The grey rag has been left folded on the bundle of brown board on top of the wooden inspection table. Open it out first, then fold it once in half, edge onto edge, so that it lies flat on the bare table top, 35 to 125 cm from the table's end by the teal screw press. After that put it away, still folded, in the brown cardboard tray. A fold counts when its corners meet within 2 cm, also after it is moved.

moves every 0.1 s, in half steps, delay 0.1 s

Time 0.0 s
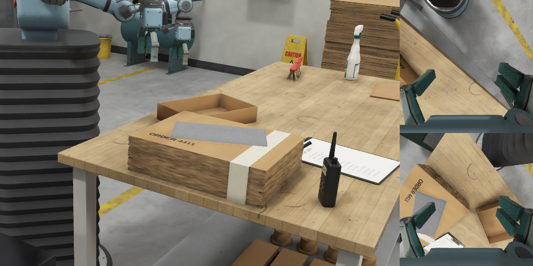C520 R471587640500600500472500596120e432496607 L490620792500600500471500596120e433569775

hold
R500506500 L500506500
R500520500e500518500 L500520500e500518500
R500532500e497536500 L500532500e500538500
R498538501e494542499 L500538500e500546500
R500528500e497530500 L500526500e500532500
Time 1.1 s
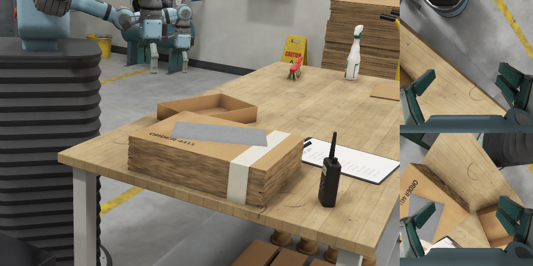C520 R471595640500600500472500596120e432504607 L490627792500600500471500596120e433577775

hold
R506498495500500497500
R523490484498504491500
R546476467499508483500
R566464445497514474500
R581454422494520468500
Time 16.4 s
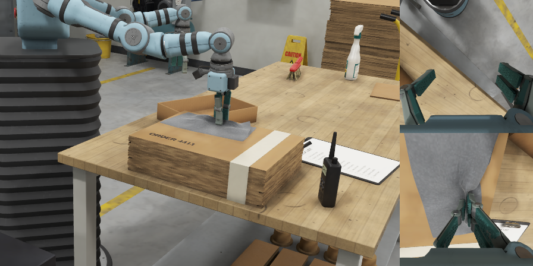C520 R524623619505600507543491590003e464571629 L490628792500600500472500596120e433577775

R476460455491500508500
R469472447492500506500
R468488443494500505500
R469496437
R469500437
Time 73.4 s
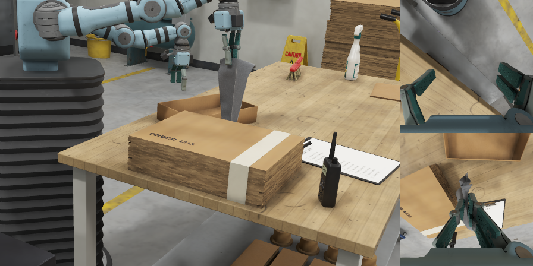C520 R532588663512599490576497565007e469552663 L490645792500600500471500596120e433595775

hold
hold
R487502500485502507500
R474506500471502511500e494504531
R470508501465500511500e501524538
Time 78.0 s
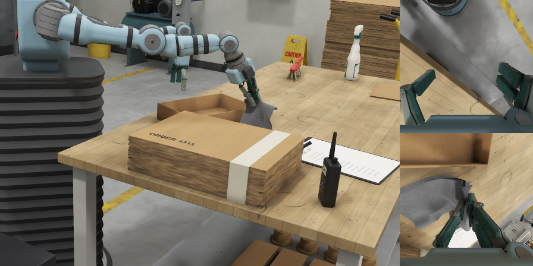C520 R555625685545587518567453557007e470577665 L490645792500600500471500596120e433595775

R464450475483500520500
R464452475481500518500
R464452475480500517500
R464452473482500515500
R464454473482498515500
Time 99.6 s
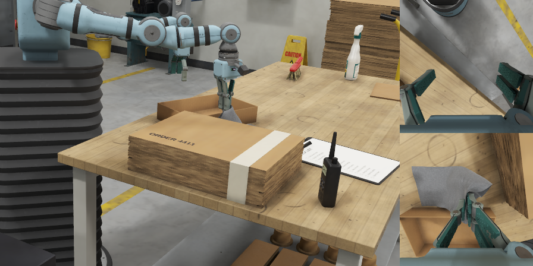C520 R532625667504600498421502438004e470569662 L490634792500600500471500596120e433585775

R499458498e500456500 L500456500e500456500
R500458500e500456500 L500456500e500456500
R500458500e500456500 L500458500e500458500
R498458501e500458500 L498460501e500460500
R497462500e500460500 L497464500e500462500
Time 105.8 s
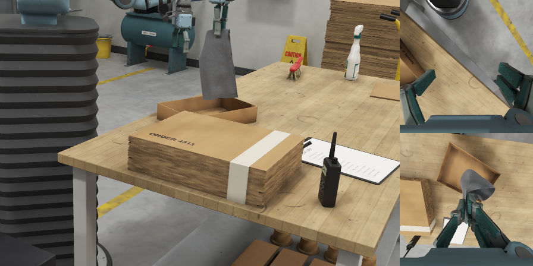C520 R522573703503600501543498590003e466527681 L490607792500600500471500596120e433557775

R495506509501536502500
R494506508501536502500
R494506508501536502500
R495506507501534502500
R495504504501522502500
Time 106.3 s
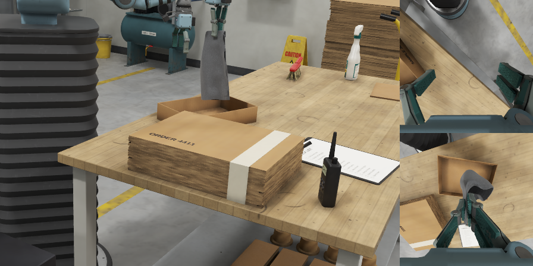C520 R521574706502600501571498570003e465528683 L490607792500600500471500596120e433557775

R498500501
hold
hold
hold
hold
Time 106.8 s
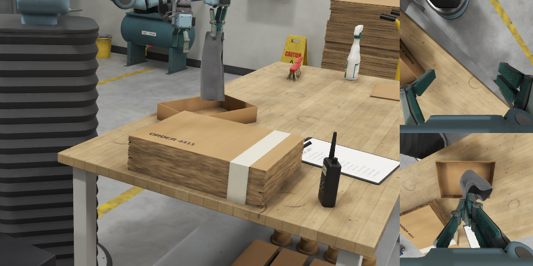C520 R520575706501600501578498563003e465529683 L490607792500600500471500596120e433557775

hold
hold
hold
hold
hold
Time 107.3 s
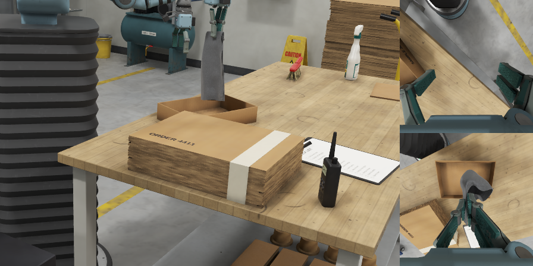C520 R520575706501600501578498563003e465529683 L490607792500600500471500596120e433557775

hold
hold
R501508507503500497500
R500516513505502493500
R499520514509502490500
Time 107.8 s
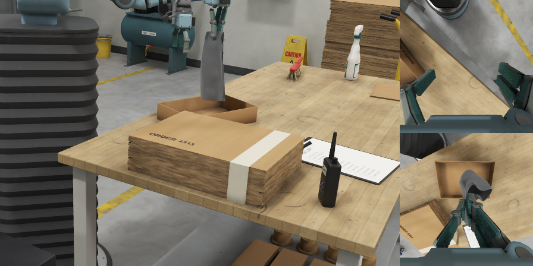C520 R521575707502600502578497563003e465530683 L490607792500600500471500596120e433557775

R495522512513502487500
R493522511513502484500
R492520509513504481500
R489520506515504480500
R487520503518506478500
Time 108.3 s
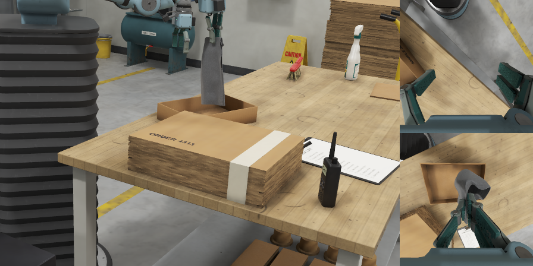C520 R520581710516598513577480560003e461553683 L490607792500600500471500596120e433557775

R484522500520508473500
R478524495518508472500
R469522487516508476500
R459520479515508480500
R453518474512508483500
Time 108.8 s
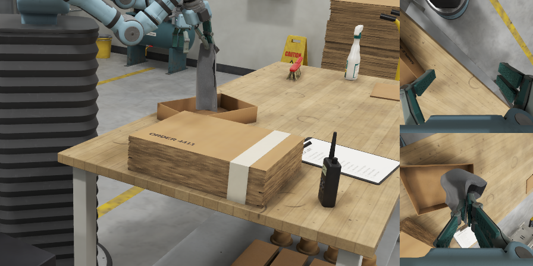C520 R514586709540588527572452549003e448576681 L490607792500600500471500596120e433557775

R450516471510508487500
R453512471506506492500
R454510470505504493500
R459510472503502495500
R461510472503502495500
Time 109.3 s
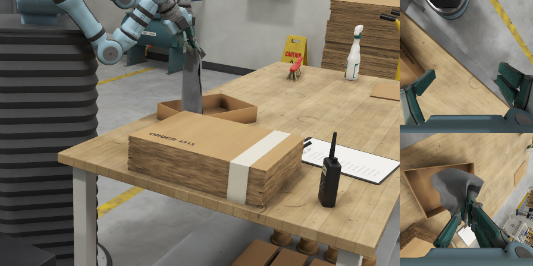C520 R501589701553579532568439540003e433590676 L490607792500600500471500596120e433557775

R463506471502502496500
R463506471502500496500
R465506474500500497500
R470506476500502497500
R482504484
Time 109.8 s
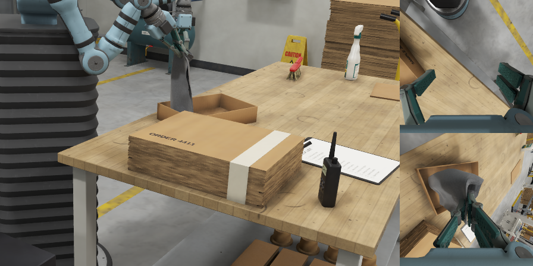C520 R491591694557575533565434538003e424597668 L490607792500600500471500596120e433557775

R493502495500500500500
hold
hold
hold
hold
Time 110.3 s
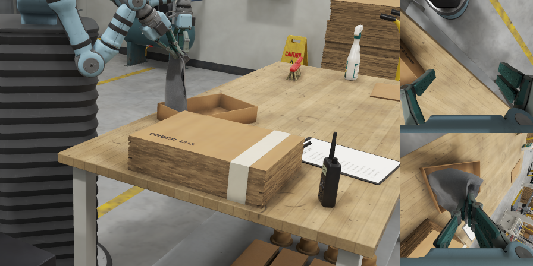C520 R488592692557575533565434538003e422598666 L490607792500600500471500596120e433557775

R500498500
hold
hold
hold
hold
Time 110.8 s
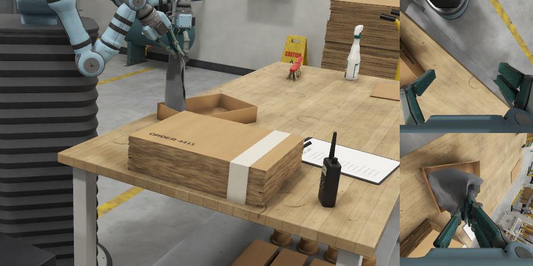C520 R488592692557575533565434538003e422598666 L490607792500600500471500596120e433557775

hold
hold
hold
hold
hold
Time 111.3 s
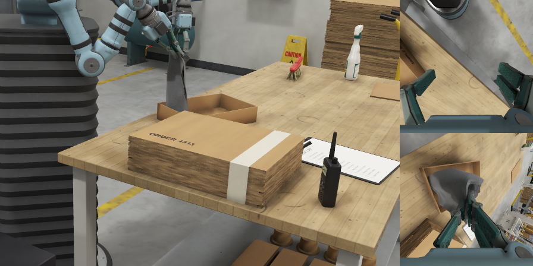C520 R488592692557575533565434538003e422598666 L490607792500600500471500596120e433557775

hold
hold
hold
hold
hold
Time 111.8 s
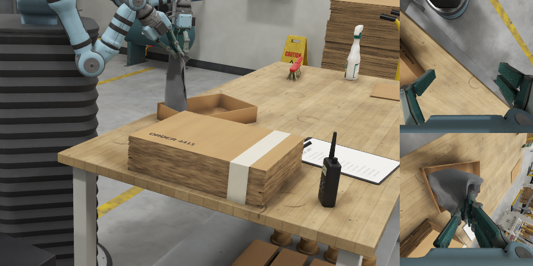C520 R488592692557575533565434538003e422598666 L490607792500600500471500596120e433557775

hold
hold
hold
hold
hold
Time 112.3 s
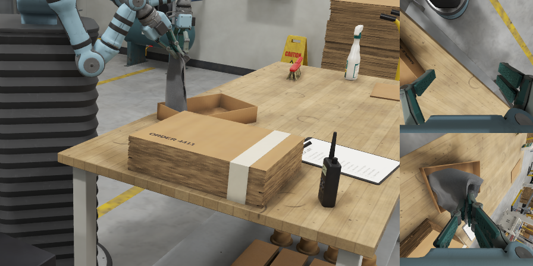C520 R488592692557575533565434538003e422598666 L490607792500600500471500596120e433557775

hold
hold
R514512507500500503500
R527522514498498507500
R535528517496498508500
R537530519496500508500
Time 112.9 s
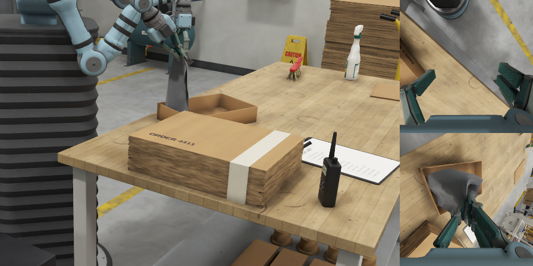C520 R492595694554578532567437539003e424597667 L490607792500600500471500596120e433557775

R539532519495500507500
R539532519497500505500
R539532519497500505500
R541534518497498505500
R541534518497498503500
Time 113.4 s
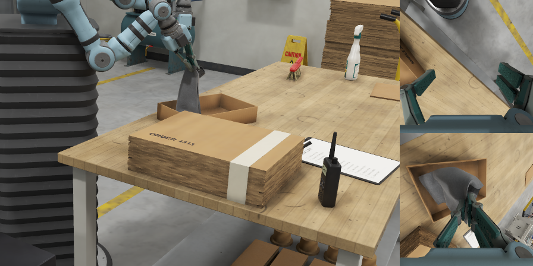C520 R503604699548583529572444542003e429594671 L490607792500600500471500596120e433557775

R541534518497500503500
R542536520497500503500
R541536518498498501500
R537534516498498501500
R536534515500496503500
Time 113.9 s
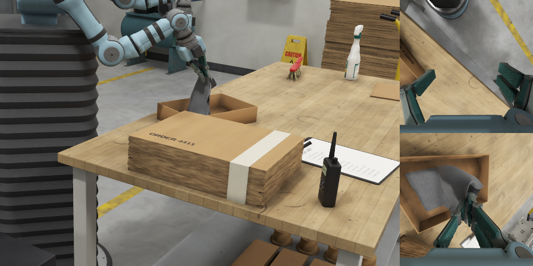C520 R514613704544585527573448545003e436589673 L490607792500600500471500596120e433557775

R536536515500496503500
R536536515498496501500
R536536515497496500500
R536536515497496500500
R534536513499496498500
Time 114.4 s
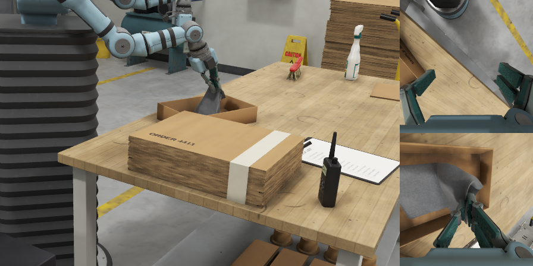C520 R525625709540587527573451549003e444583674 L490607792500600500471500596120e433557775

R533536514499496496500
R531536513499498493500
R526530510501498492500
R515516506
R504504502499500496500
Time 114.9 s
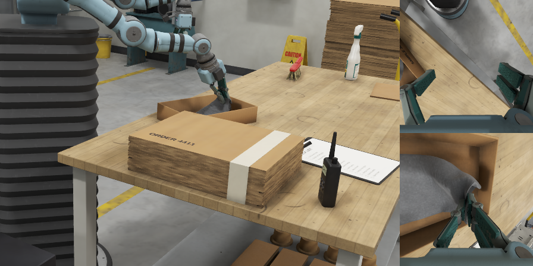C520 R532634713542586528569449551003e452574676 L490607792500600500471500596120e433557775

hold
hold
hold
hold
hold
R507506505505500496500
